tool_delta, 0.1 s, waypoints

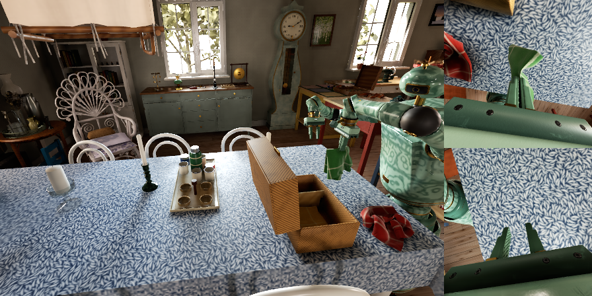R 557 531 1194, 0 91 -42, -100 0 -1, 30. L 562 462 904, -1 100 1, -9 -1 100, 2. Base. Camera 683, -1 44 90, 100 3 0

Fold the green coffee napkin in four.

R501500500 L527439453500500500498 B500500500
